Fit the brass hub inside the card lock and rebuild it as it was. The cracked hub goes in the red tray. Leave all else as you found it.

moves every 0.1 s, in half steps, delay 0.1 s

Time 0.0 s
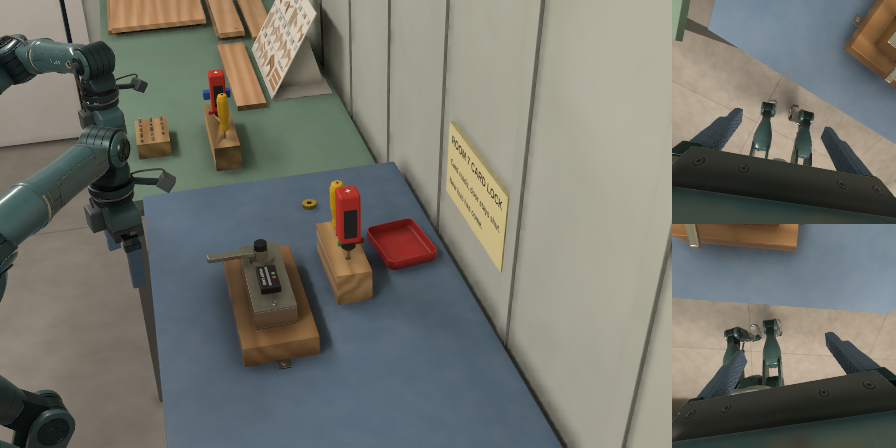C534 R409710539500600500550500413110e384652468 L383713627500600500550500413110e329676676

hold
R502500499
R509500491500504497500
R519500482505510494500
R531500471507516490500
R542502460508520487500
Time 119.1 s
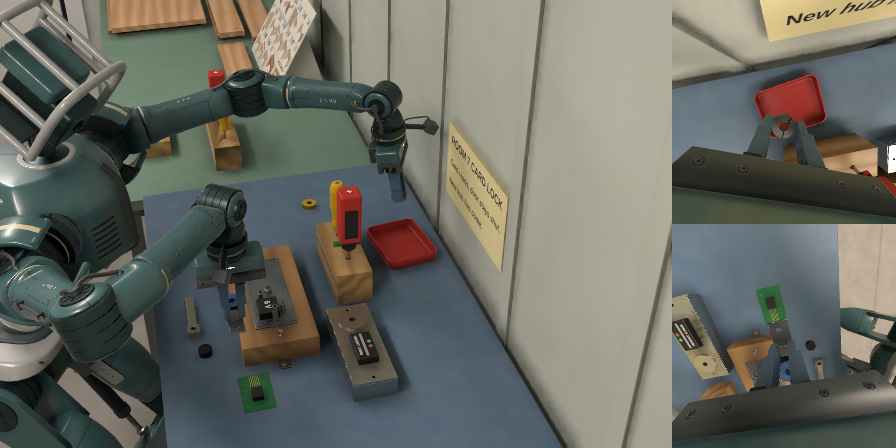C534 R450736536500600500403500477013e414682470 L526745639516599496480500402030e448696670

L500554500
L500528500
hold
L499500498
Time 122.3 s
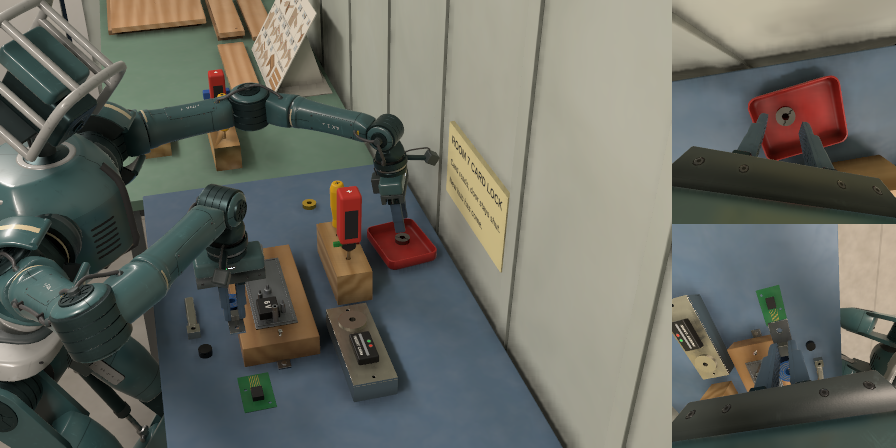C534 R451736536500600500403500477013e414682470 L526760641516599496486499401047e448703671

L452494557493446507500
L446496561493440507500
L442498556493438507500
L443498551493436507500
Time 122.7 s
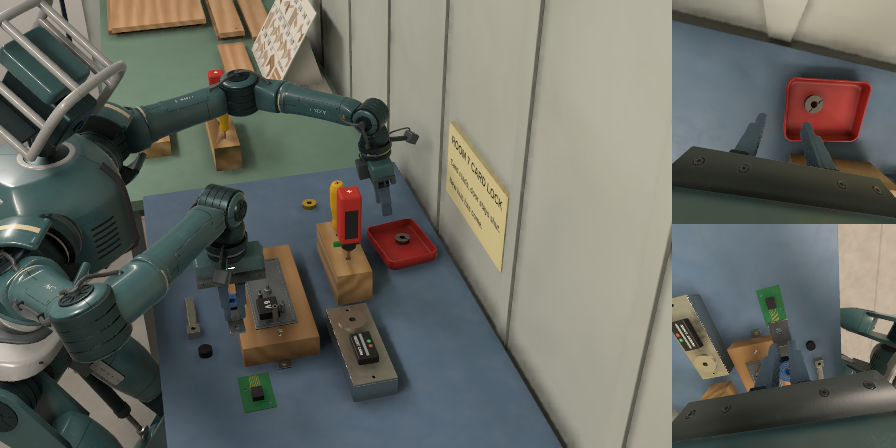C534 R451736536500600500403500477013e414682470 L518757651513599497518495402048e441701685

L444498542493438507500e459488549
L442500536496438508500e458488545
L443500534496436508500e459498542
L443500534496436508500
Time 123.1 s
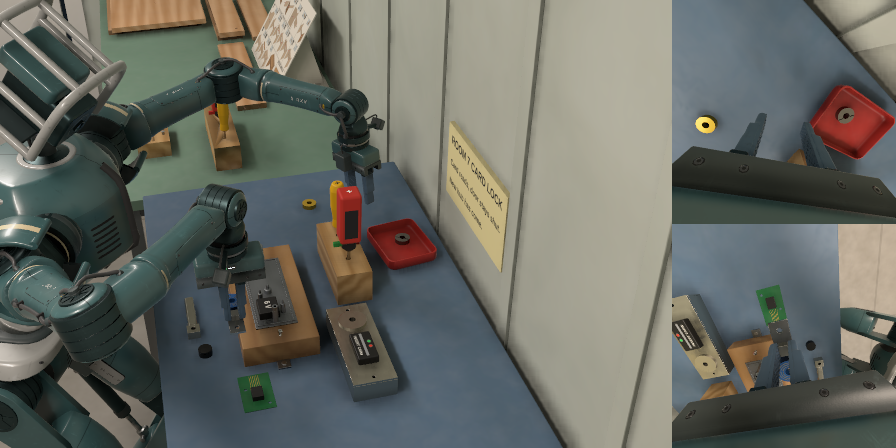C534 R451736536500600500403500477013e414682470 L504757662509600498565493424048e432699696

L443500534497436507500
L442500532499438506500
L442498532499436506500
L445498532497436507500
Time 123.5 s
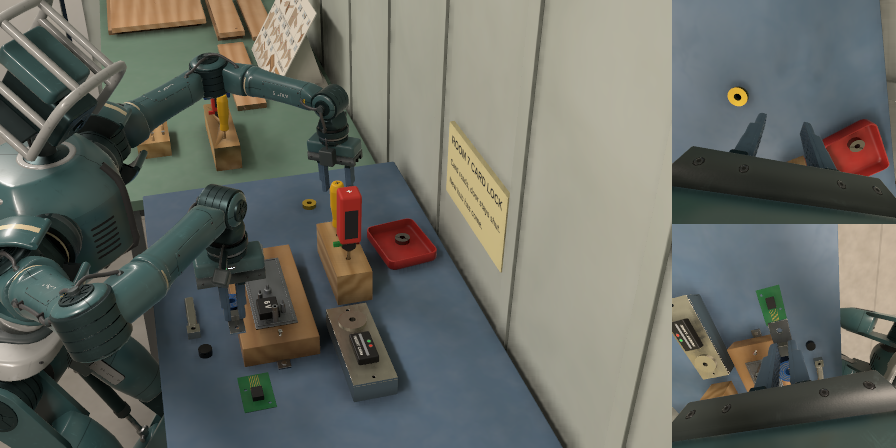C534 R451736536500600500403500477013e414682470 L492757669505600499592495462048e422700704

L446500531499438506500
L447500529499442506500
L458500523501454504500
L472500515501468504500
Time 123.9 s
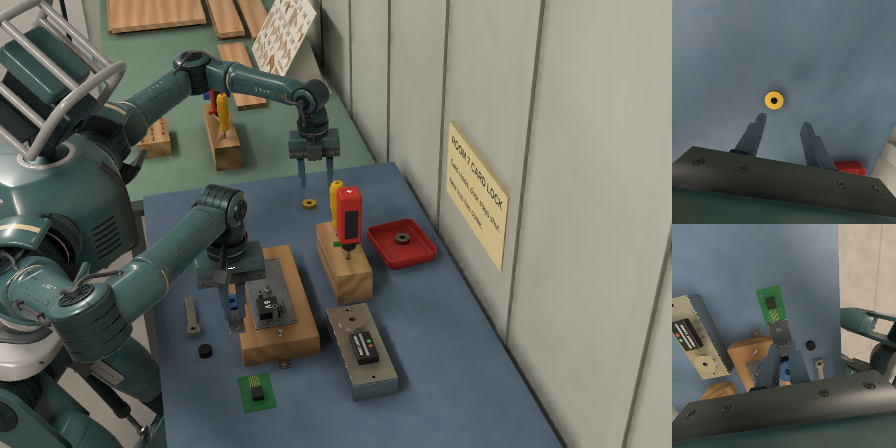C534 R451736536500600500403500477013e414682470 L480756676501600499600499507048e412701711

L486500508500484503500
hold
L500500500500500500500
hold
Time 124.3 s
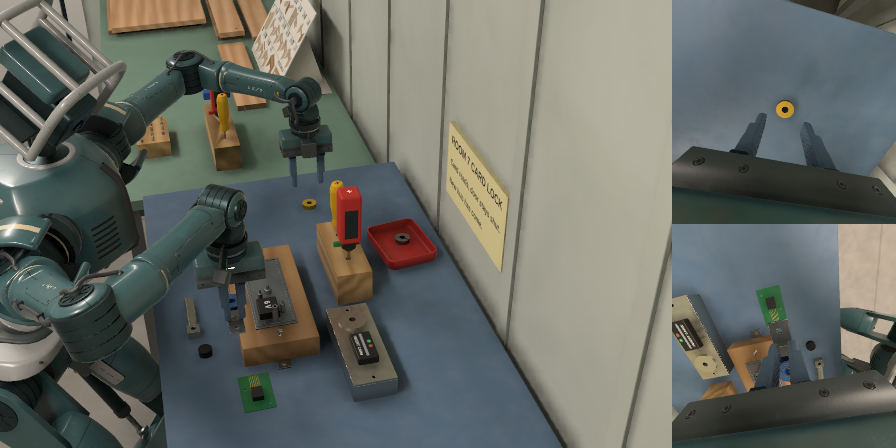C534 R451736536500600500403500477013e414682470 L476756678499600500598501522048e409702713

L500500500
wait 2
L501522502
L502544503
L501556502e502504499
L501556502
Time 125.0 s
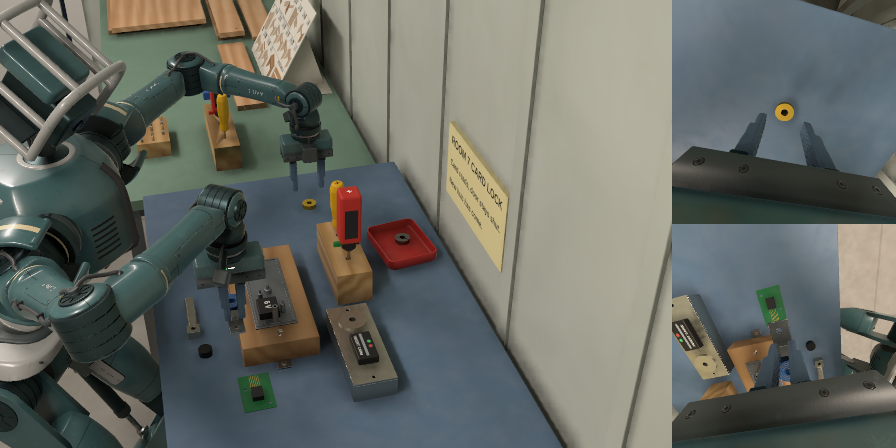C534 R450736536500600500403500477013e414682470 L476761678499600500598501522048e410703713

L500544500
L500534500
L500518500
hold
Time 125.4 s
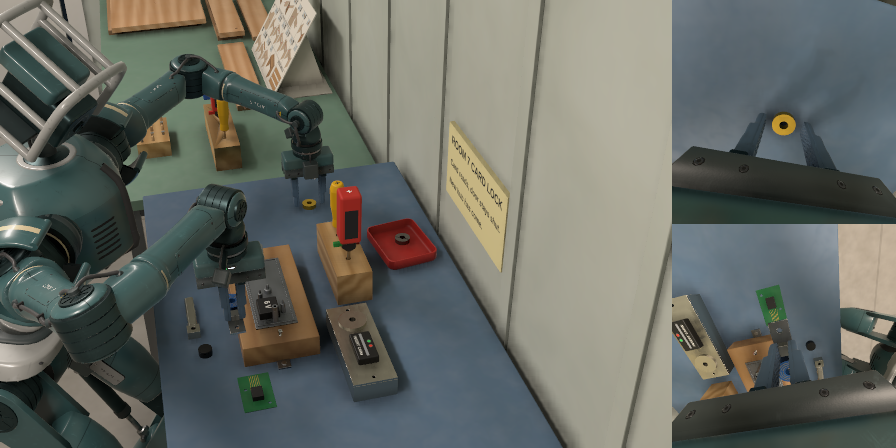C534 R451736536500600500403500477013e414682470 L476771678499600500598501522048e410704712

hold
L500498500500500500460
L500498500500500500460
L500500500500500500460
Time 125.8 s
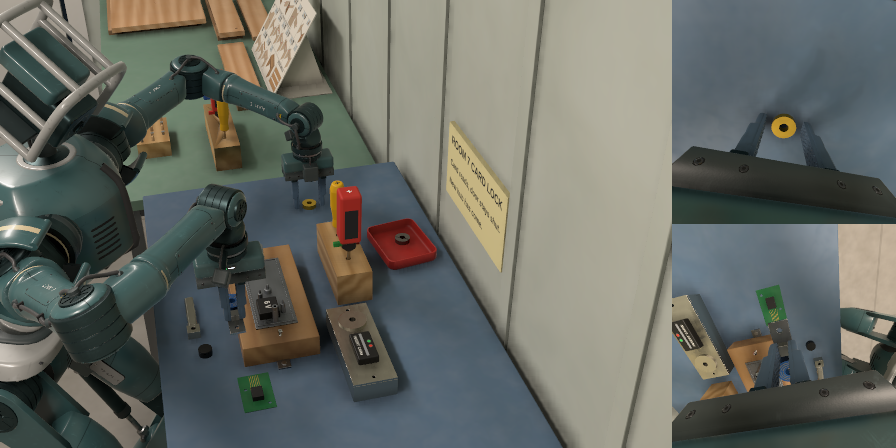C534 R451736536500600500403500477013e414682470 L476771678499600500598501522043e410705712

L500500500500500500461
hold
hold
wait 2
L499478496
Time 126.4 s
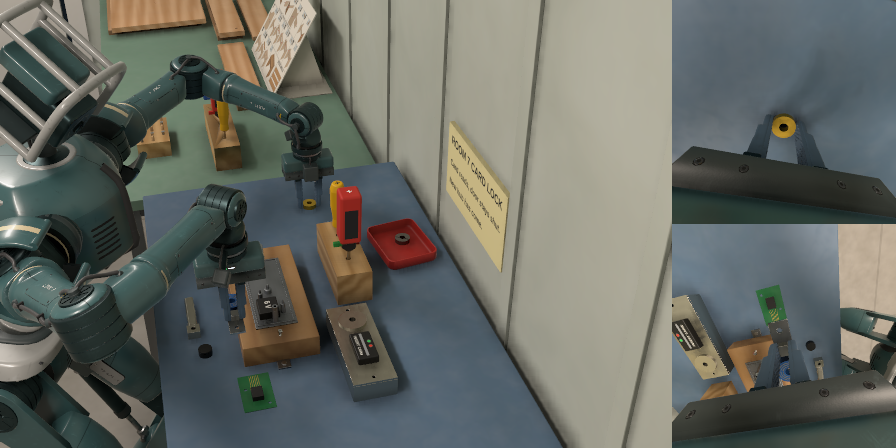C534 R450736536500600500403500477013e414682470 L476771678499600500598501522030e410705712

L493458487
L483450466
L471454447
L468456435
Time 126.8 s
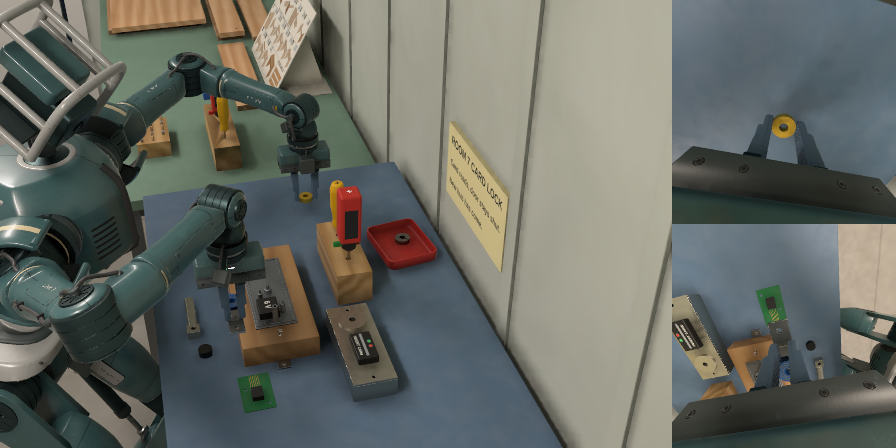C534 R450736536500600500403500477013e414682470 L474763673500600500598501522030e410703712

L465458431
L463460431
L463460431
L466460428
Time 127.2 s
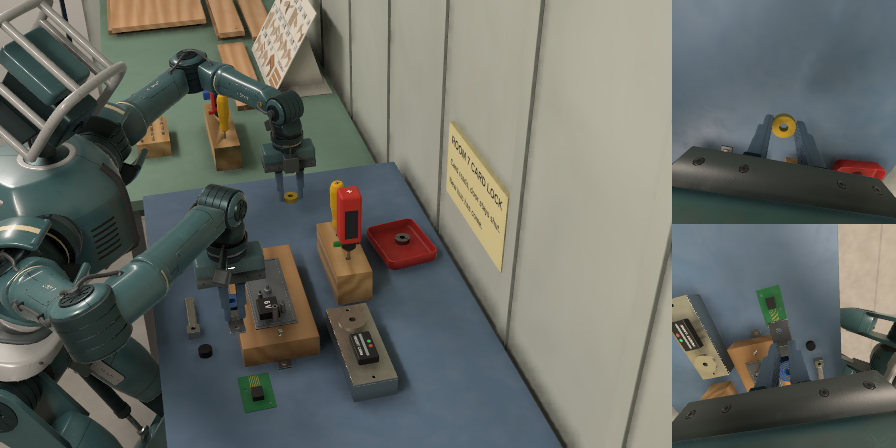C534 R451736536500600500403500477013e414682470 L466754659499600500598501522030e412701711

L472462427e530474481
L475466424e537470473
L480472421
L485476417
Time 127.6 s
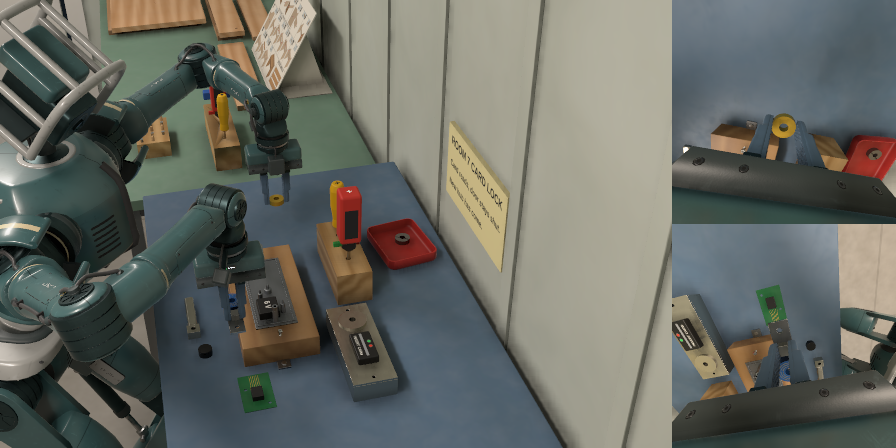C534 R450736536500600500403500477013e414682470 L460747643499600500598501522030e418696707

L488476415
L491478415499500498500
L491480415e548472441
L491482415e546472437
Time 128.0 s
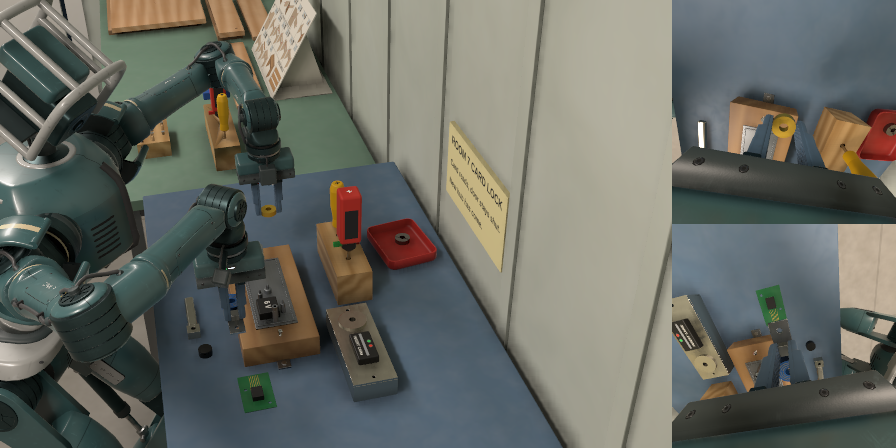C534 R450736536500600500403500477013e414682470 L457742627500600500598500522030e430691696

L492484417e542474435
L495486417
L496490419
L497496434
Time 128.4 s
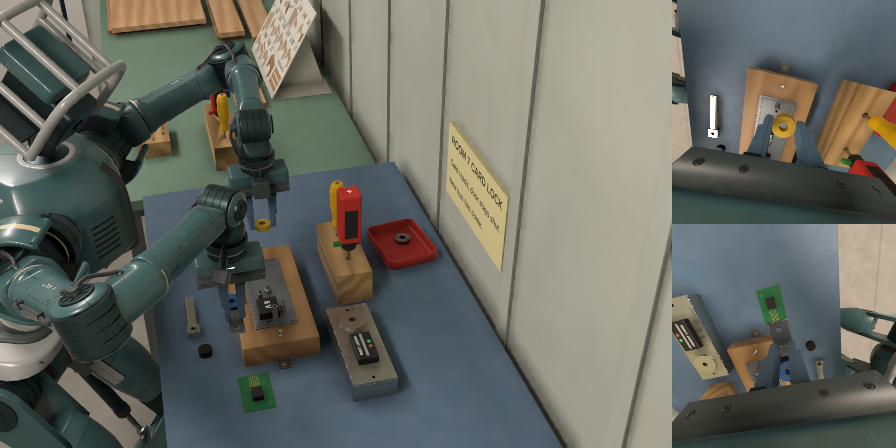C534 R451736536500600500403500477013e414682470 L456738607500600500598500522030e439685682

L497500451
L499500474
hold
hold
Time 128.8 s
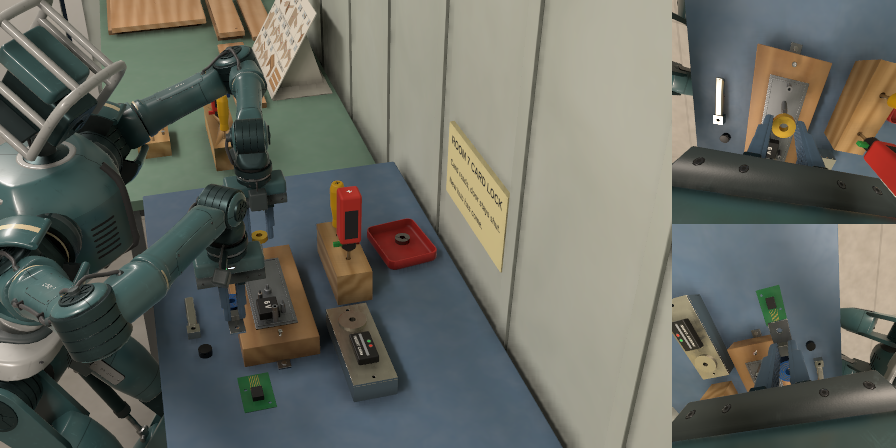C534 R451736536500600500403500477013e414682470 L455738598500600500598500522030e444684672

hold
L500500500
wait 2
L500512500
L500522500
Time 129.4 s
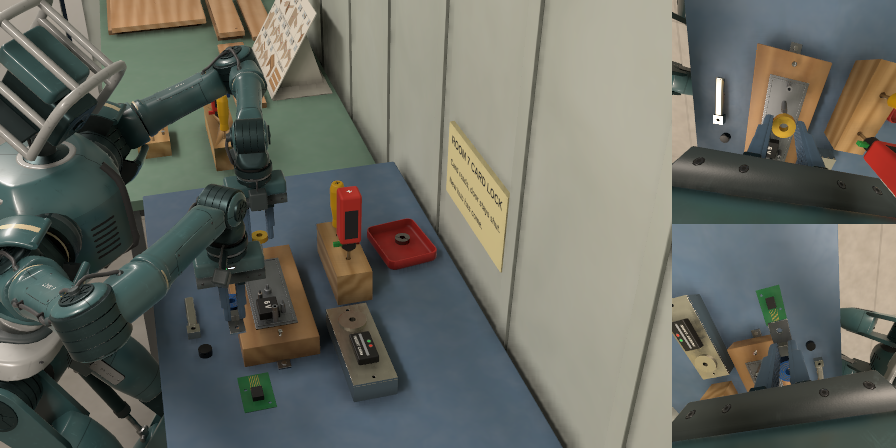C534 R451736536500600500403500477013e414682470 L455738598500600500598500522030e444684672

L501526502
L501526502
L500536500
L500546500
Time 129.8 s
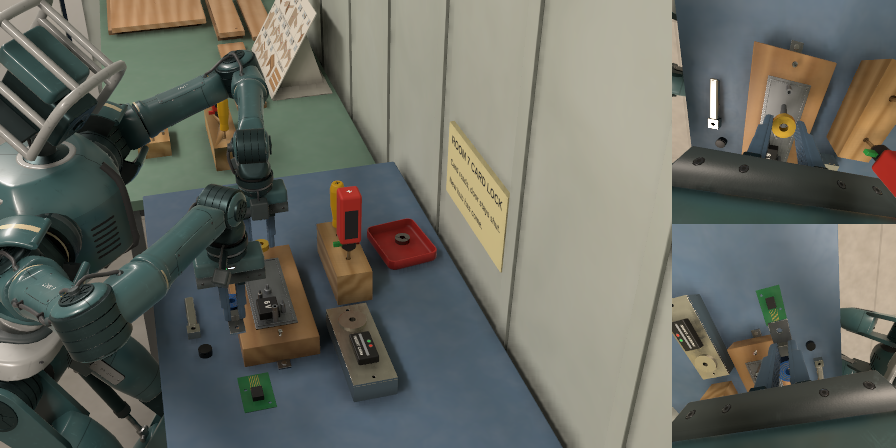C534 R450736536500600500403500477013e414682470 L455744598500600500598500522030e445686672

L500550500
L500550500
L502542499e504516499
L502532499e503508498
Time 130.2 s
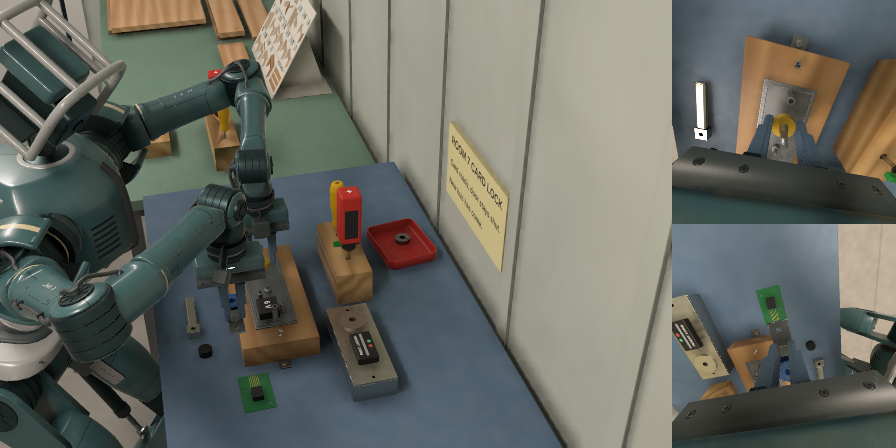C534 R450736536500600500403500477013e414682470 L455754598500600500598500522030e446691672

L502524499
L500520497
L502512499
hold
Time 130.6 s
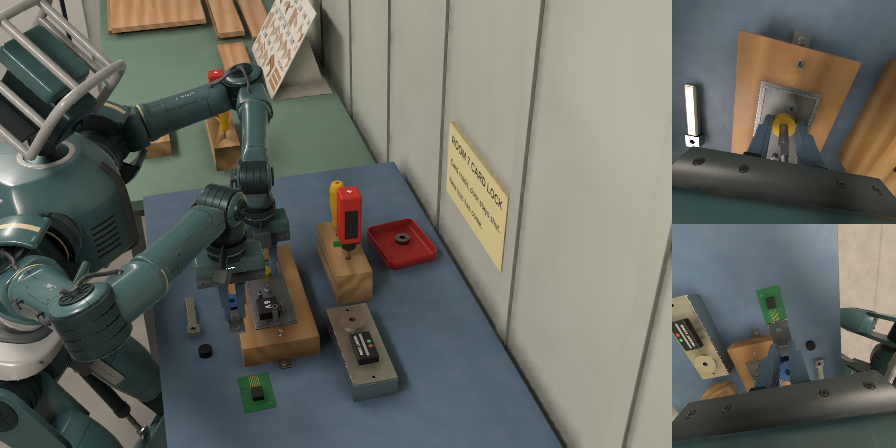C534 R450736536500600500403500477013e414682470 L455760598500600500598500522030e447693672

L500504500
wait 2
L502502499
L502500499500500500514
hold
L500500500
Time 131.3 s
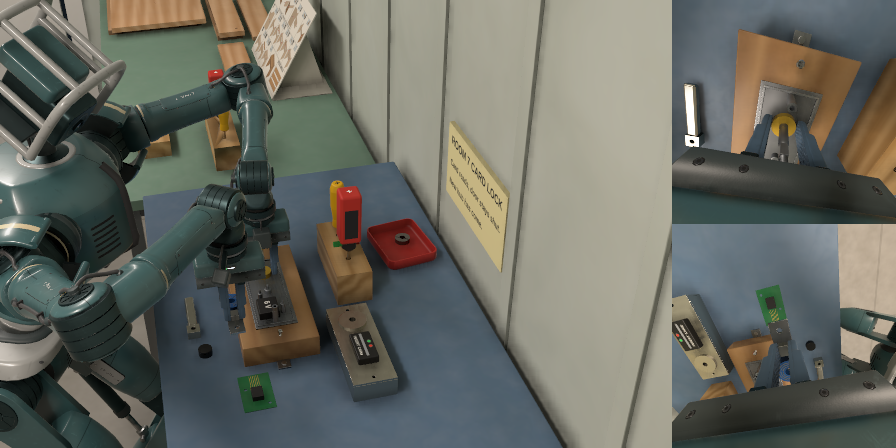C534 R450736536500600500403500477013e414682470 L455760598499600500598501522038e447693672

hold
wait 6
L501496502
L501476502
L500450503
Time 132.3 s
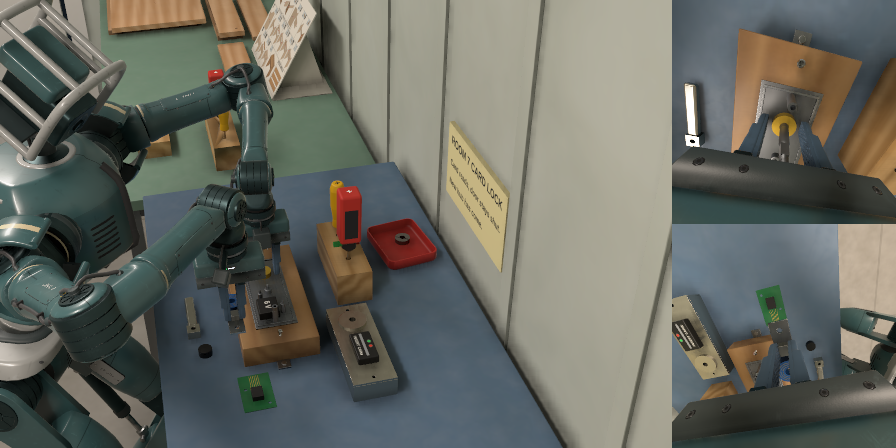C534 R451736536500600500403500477013e414682470 L455760598499600500598501522043e447693672

L501426509499504498500
L504422519500510500530
L511424539500520500500
R501500504 L515430558500530500500
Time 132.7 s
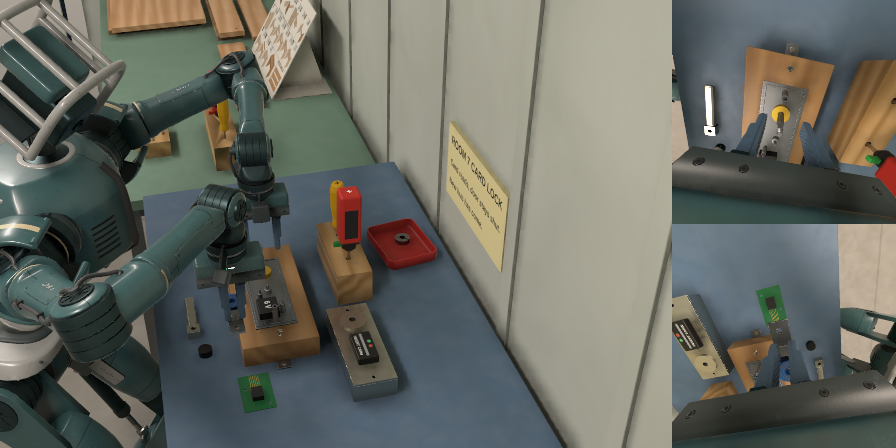C534 R451736536500600500403500477013e414682470 L456744601500600499599500517051e444688675

R504500522 L520444579500538500500
R506500543 L523458590501542502500
R510500562 L523464594501544502500e456504562
R512500575 L523464594502546499500e453504558
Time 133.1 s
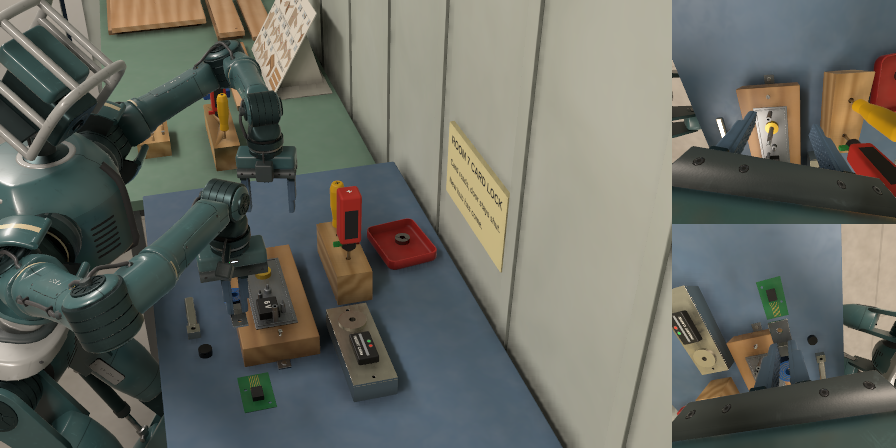C534 R451736541500600500403500477013e418681473 L460734615500600499600500493074e436687687

R513500579 L522466592502546499500e456508552
R511502581 L523466594500546500500e458510545
R511502581 L523466594501546502500
R511502581 L523464594503546500500
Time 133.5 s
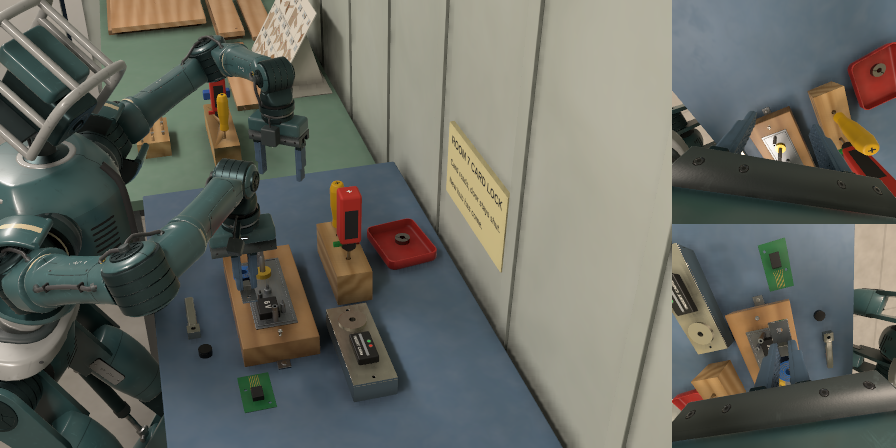C534 R454736559500600500403500477013e428677487 L466725638500600499590500456074e427688698

R514502581 L524464591502546499500
R513502579e529490575 L524466591500546500500e468496523
R513502579 L522466592500546500500e467488519
R510500576 L522464592500546500500e471484514
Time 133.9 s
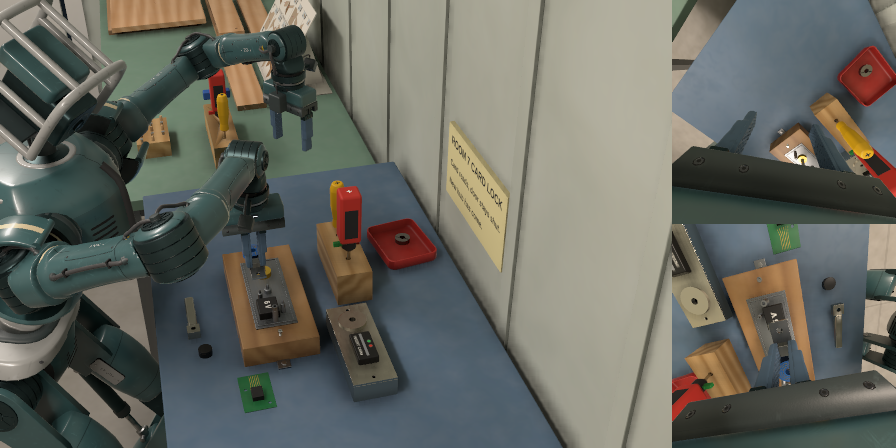C534 R456737575500600500403500477013e436676503 L470719655500600499573500432074e419689705

R509500565 L523464594502546499500e474476509
R508500546 L524464591502546499500e479476505
R505500524 L523464590502546499500e486476501
R500500507 L522468585500544500500e495480496
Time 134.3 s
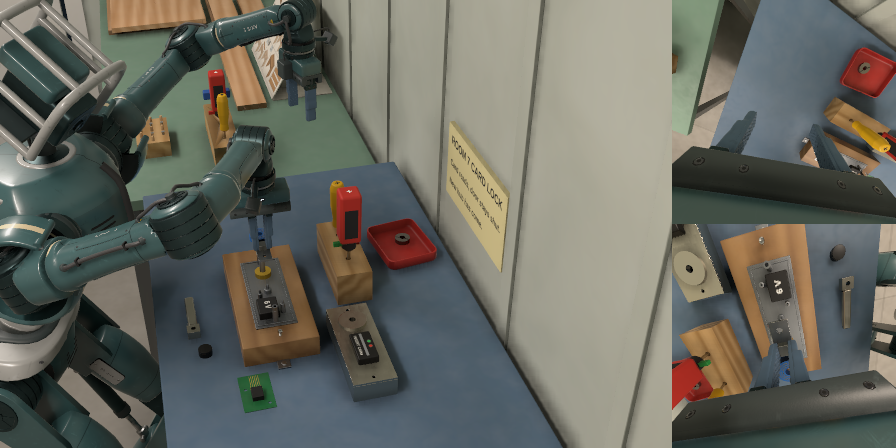C534 R459737589500600500403500477013e439675516 L476710678500600499543499410074e413685707

R500500500 L519472570500536500500e498482494
L512480551502526499500e498480494
L507490527502516499500
hold
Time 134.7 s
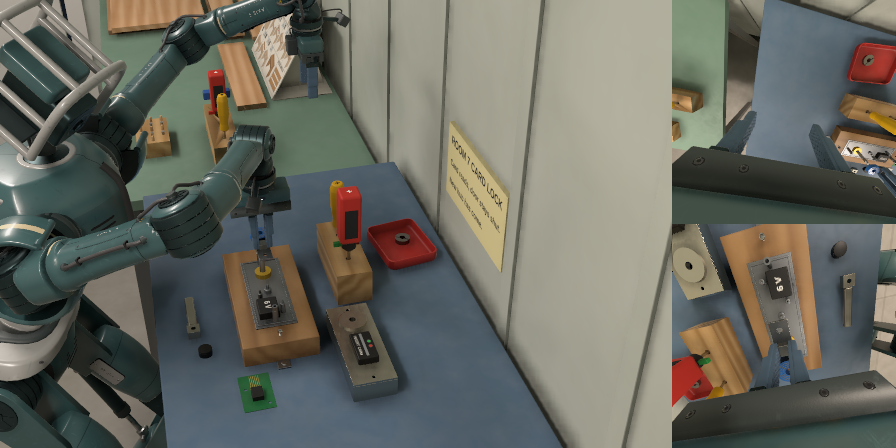C534 R459737590501600500403501477013e440675517 L479705692500600499520499402074e412681706

hold
L502500499
hold
hold
R499512498
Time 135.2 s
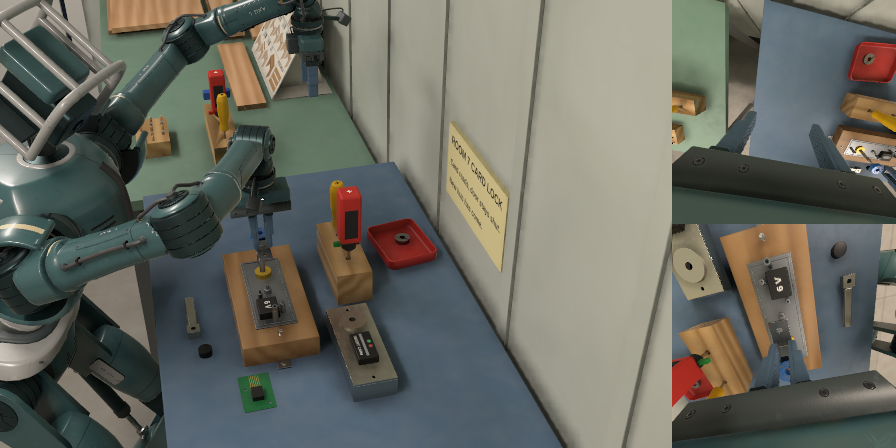C534 R459737589501600500403501477013e440675517 L479705692500600499519499402074e412680706

R499524498
R499530498
R500532500
R500544500
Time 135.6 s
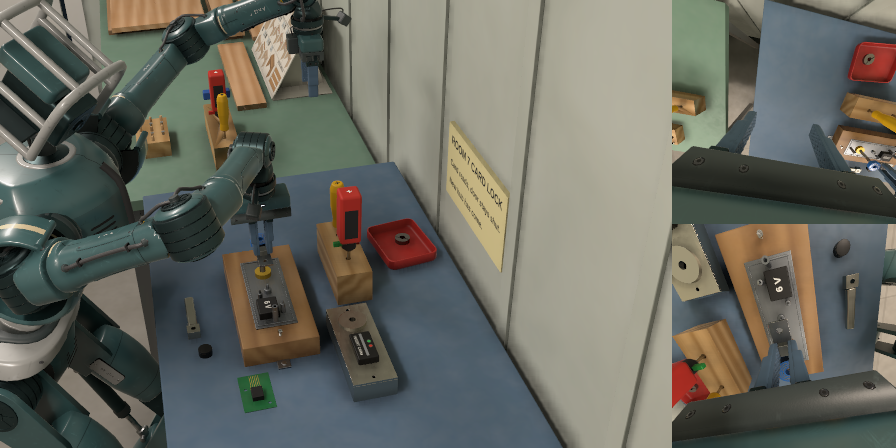C534 R458741589501600500403501477013e440677516 L479705692500600499519499402074e412680706

R500552500
R500548500
R500540500
R500530500
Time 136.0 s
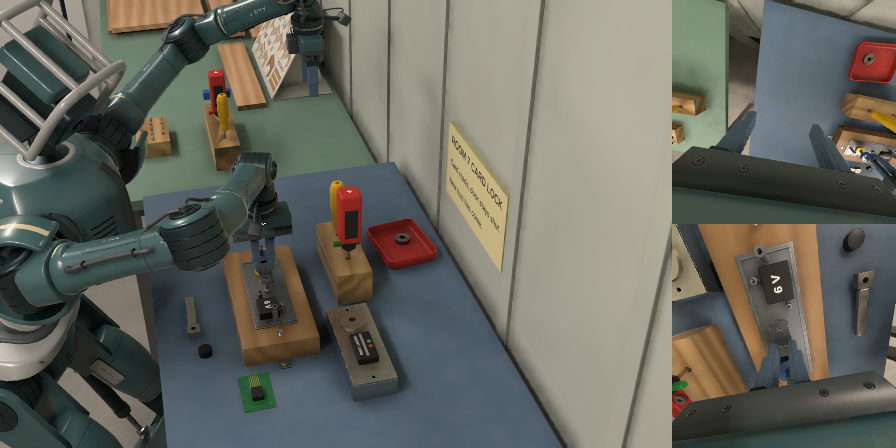C534 R459750589500600500403500477013e442682517 L479705692500600499519499402074e412680706

R500524500
R500514500
hold
L500500500
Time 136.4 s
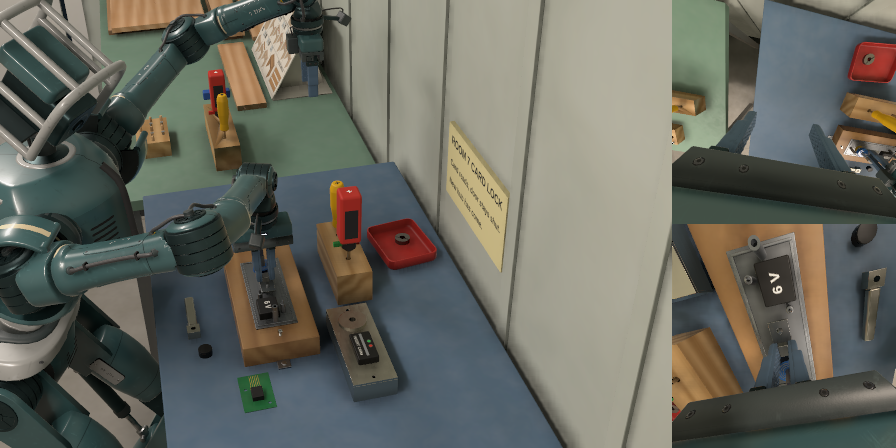C534 R459756589501600500403501477013e443684517 L479704692500600499519499402074e412680706

hold
hold
R500502500
R500500500500500500517
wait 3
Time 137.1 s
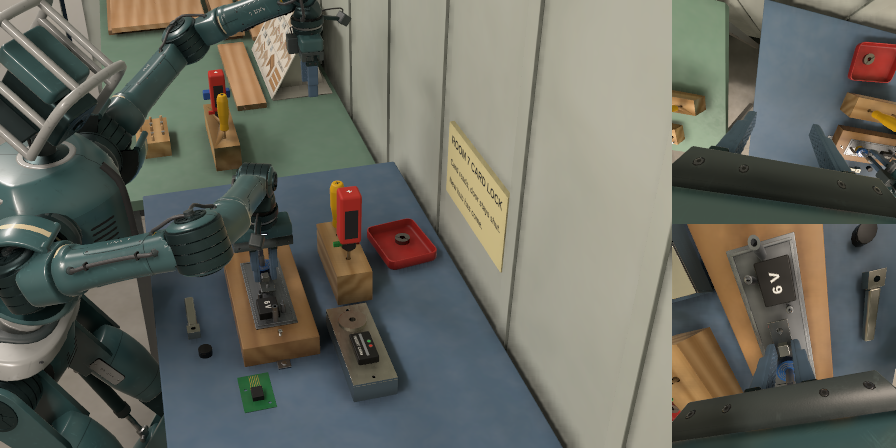C534 R459756589501600500403501477025e443684517 L479705692500600499519499402074e412680706

R500496500
R500478500
R499460496
R499450478
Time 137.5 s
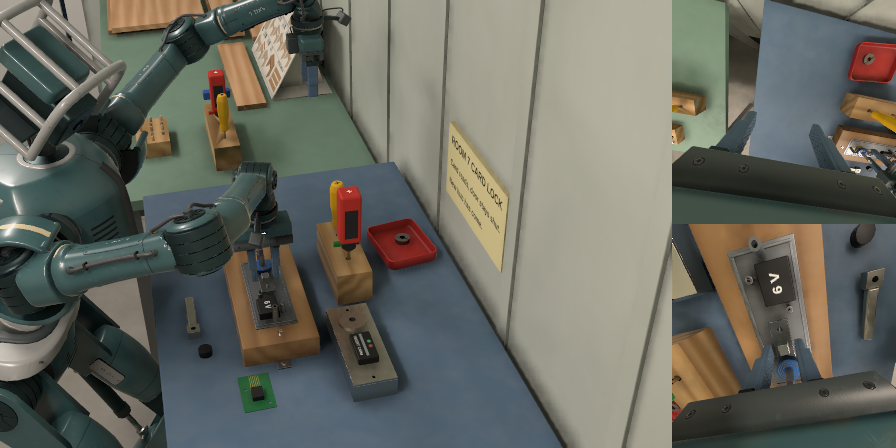C534 R459754589501600500403501477030e443683517 L479704692500600499519499402074e412680706

R499454454500500500504
R499476427e477482433
R499498407
R499508400
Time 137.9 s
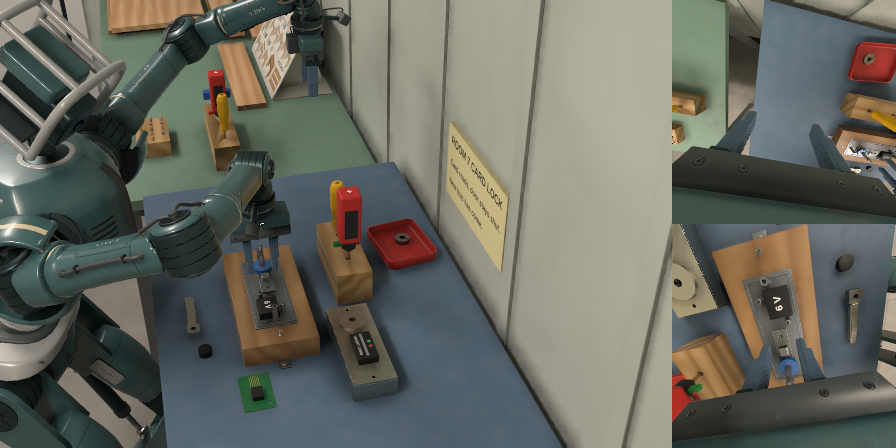C534 R458746580501600501403501477034e439679508 L479704692500600499519499402074e412680706

R498510398498500501500
R498514398
R499518400
R499522400e449518426
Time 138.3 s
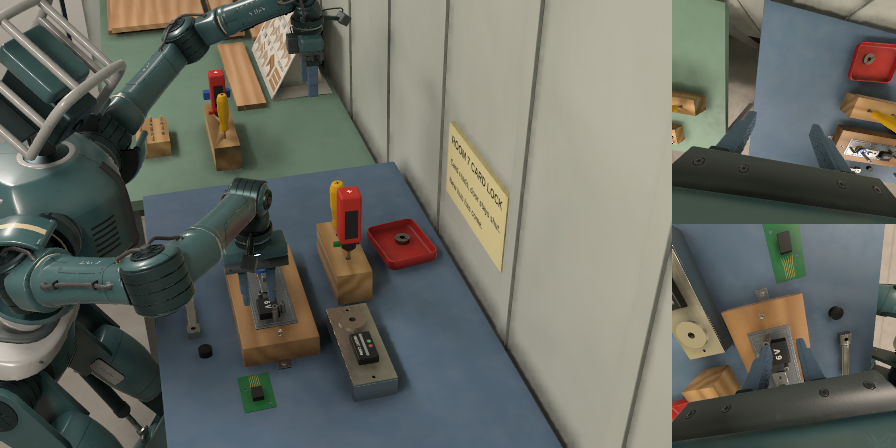C534 R458748558501600500403501477034e431682488 L479704692500600499519499402074e412680706

R500522401e445518431
R501522406e444520436
R499524412
R499520430
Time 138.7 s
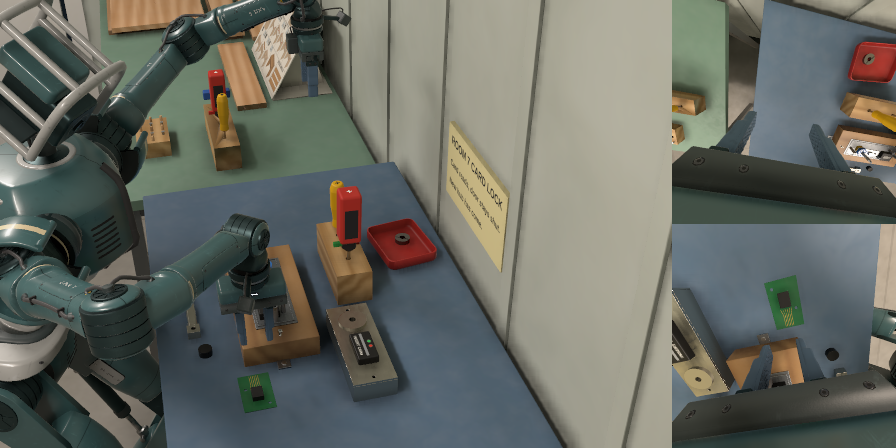C534 R458752537501600500403501477034e420686473 L479704692500600499519499402074e412681706

R499514451
R501506474
hold
R500500500
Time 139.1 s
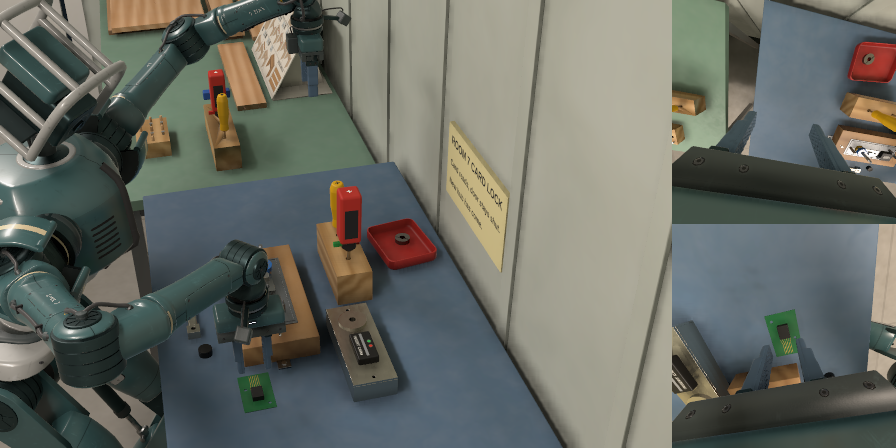C534 R458756526500600500403500477034e413690466 L479704692500600499519499402074e412681706

hold
hold
R502522499
R500544497500498500500
R500558497
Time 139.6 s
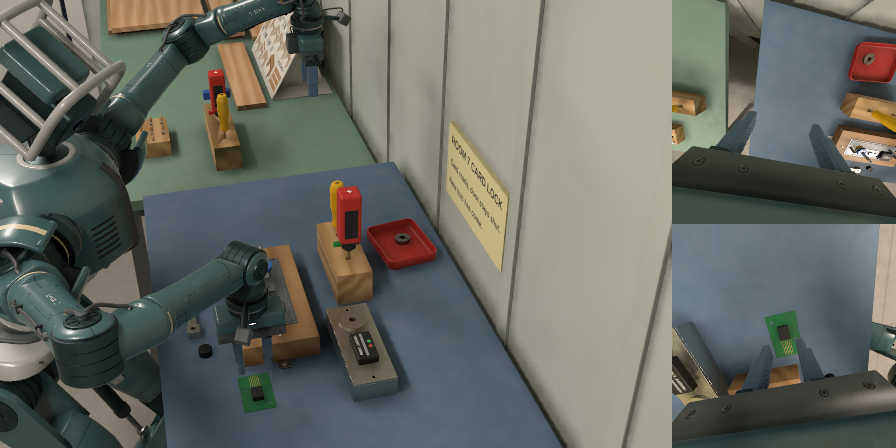C534 R458757525501600500403500477034e413691466 L479704692500600499519499402074e412681706

R502556499
R500546500
R500534500
R500518500
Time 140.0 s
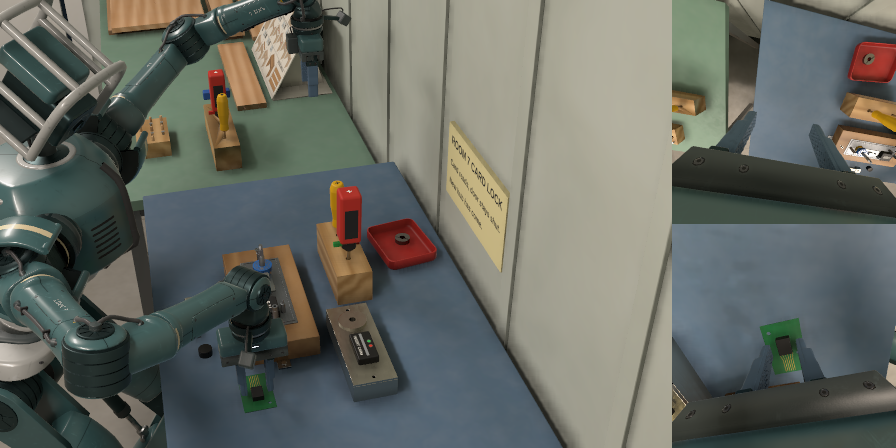C534 R458769525500600500403500476034e415695466 L479704692500600499519499402074e412681706

hold
hold
R500498500500500500495
hold
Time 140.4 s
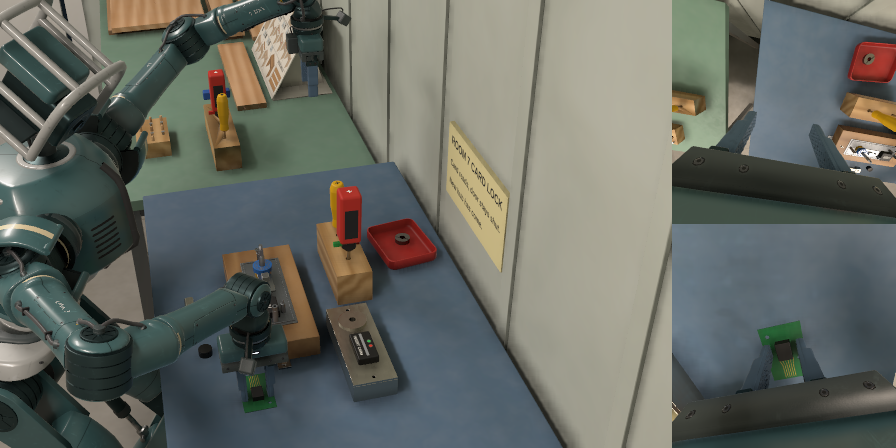C534 R458771525500600500403500476034e415696466 L479704692500600499519499402074e412681706

R500500500500500500495
hold
R500500500500500500495
hold
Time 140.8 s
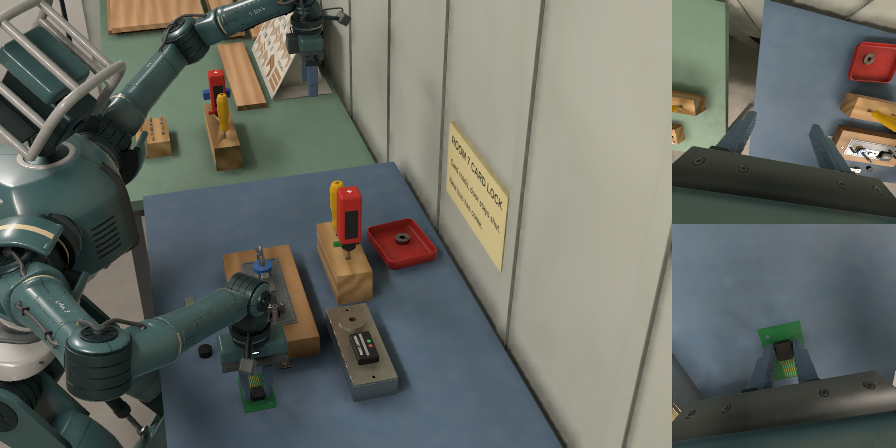C534 R458771525500600500403500476021e415696466 L479704692500600499519499402074e412681706

R500500500500500500495
hold
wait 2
R500480500500500500495
R500458503e496480501
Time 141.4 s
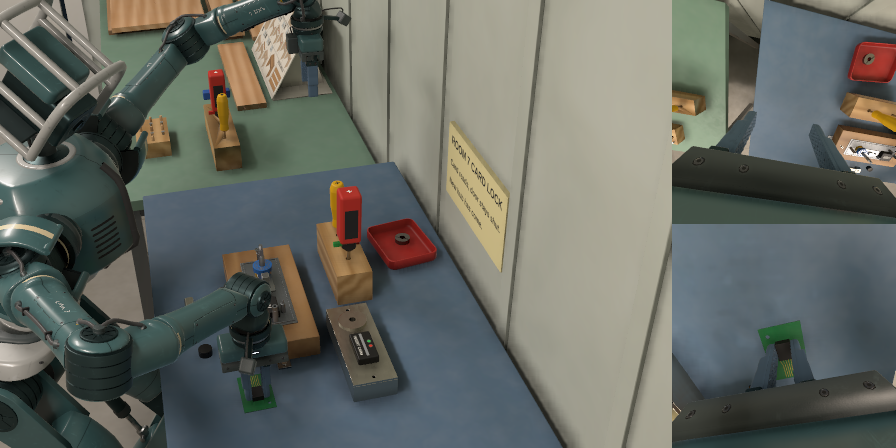C534 R458771525500600500403500476019e415696466 L479704692500600499519499402074e412681706

R501444512e499470506
R502440523
R504440539
R505444555
